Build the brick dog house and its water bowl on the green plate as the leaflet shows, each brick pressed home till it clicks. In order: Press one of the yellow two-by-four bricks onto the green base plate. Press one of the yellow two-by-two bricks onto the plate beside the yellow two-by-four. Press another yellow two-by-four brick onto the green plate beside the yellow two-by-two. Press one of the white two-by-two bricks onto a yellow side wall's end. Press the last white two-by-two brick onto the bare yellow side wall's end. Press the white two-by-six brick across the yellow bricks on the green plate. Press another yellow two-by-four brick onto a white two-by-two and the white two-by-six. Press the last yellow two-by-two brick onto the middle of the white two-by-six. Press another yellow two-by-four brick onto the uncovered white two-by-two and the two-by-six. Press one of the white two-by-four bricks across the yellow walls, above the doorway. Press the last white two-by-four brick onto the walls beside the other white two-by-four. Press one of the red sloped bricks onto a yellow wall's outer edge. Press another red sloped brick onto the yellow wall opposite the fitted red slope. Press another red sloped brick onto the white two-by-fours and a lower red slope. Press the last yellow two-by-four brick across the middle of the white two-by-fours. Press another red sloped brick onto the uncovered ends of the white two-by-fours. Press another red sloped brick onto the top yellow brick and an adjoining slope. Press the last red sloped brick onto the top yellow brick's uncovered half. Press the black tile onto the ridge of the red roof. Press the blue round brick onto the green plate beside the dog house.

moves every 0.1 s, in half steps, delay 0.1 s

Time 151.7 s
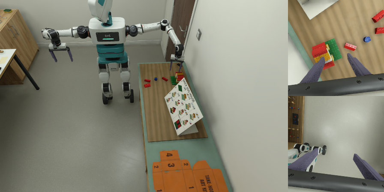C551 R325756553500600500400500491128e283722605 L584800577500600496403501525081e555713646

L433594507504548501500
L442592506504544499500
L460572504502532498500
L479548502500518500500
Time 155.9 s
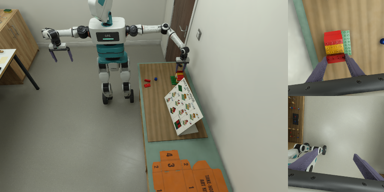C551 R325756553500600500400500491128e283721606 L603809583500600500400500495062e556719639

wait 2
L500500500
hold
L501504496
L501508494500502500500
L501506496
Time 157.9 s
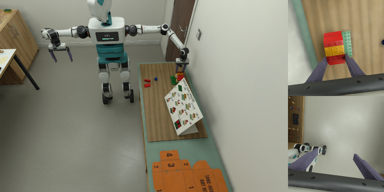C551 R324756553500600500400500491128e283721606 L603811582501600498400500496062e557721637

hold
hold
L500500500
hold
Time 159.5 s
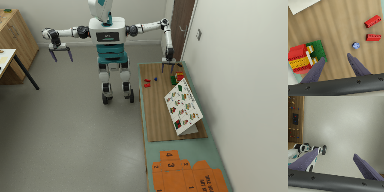C551 R325756553500600500400500491128e283721605 L564808577501600500400501509081e555712646

L391536484500510502500
L393534484500510502500
L393534484500512502500
L395536485500512500500
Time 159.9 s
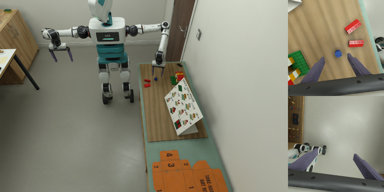C551 R325756553500600500400500491128e283721605 L540816574500600500402500518081e556717640

L403538486500510500500
L431534490500508502500
L462530494
L484518499
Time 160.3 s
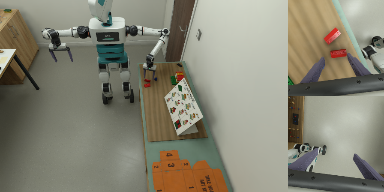C551 R325756553500600500400500491128e283721605 L519825571500600500403500526081e556731630

hold
hold
hold
L500512498
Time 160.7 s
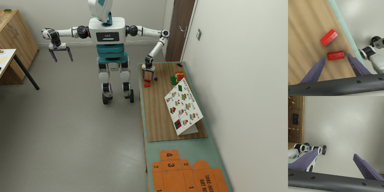C551 R325756553500600500400500491128e283721605 L518826571500600500403500526081e556731629

L501524496
L500524498
L500518500500500500460
L500512500500500500460
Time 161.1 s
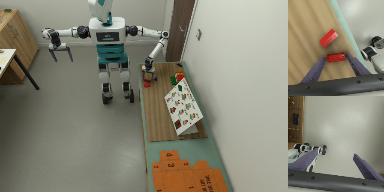C551 R325756553500600500400500491128e283721605 L518831571500600500403500526081e556733628

L500506500500500500460
L500500500500500500460
L500500500500500500460
L500500498500500500490
L500500498500500500490
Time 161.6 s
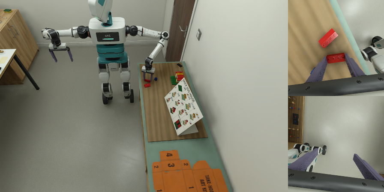C551 R325756553500600500400500491128e283721605 L518832571500600500403500526062e556734628

L500500500500500500490
hold
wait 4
L506468499
L518438502500498500500
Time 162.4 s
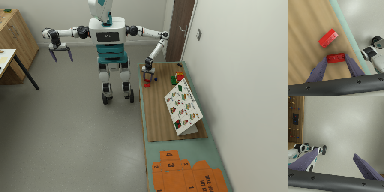C551 R325756553500600500400500491128e283721605 L518832571500600500403499526062e556734628

L556436507500494500500
L596450509500488500500
L618460510500486500500
L622464511500488500500e494456540
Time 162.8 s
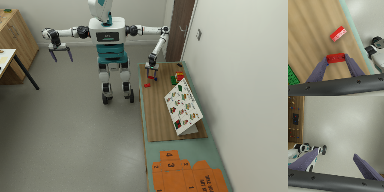C551 R325756553500600500400500491128e283721605 L533818572500600500402500520062e556719638

L622466513500488498500e493470533
L622468513500488498500e495482525
L622468513500488498500
L624468513500488498500
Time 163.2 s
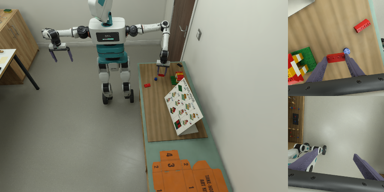C551 R325756553500600500400500491128e283722605 L557811574499600500401499512062e555715643

L622468513500488498500
L622468511500488498500
L622470511500488498500
L614474511500488498500
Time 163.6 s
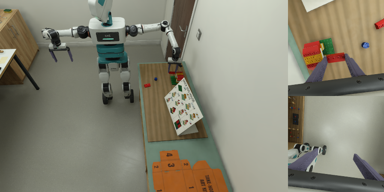C551 R325756553500600500400500491128e283721606 L588803577499600500400499501062e556717641

L580494508500492498500
L544516505501496496500
L520520502501498496500
L506512499
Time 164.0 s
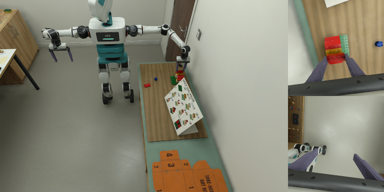C551 R325756553500600500400500491128e283721606 L602803579499600500400499496062e557721637

hold
L500502500
hold
hold
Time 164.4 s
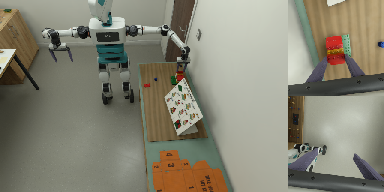C551 R325756553500600500400500491128e283721606 L603804578500600500400500496062e557722636

L500504502
L500508502
L500508502
L502510502502502502500
hold
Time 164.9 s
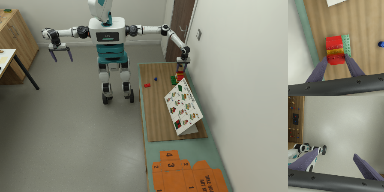C551 R325756553500600500400500491128e283721606 L603804579500600499400500496062e557722636

L500512502
L500522502
L500534502
L500544502502500500500
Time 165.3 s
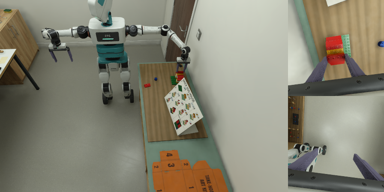C551 R325756553500600500400500491128e283721606 L603805579500600499400500496062e557722635

L500550502
L500552502
hold
hold
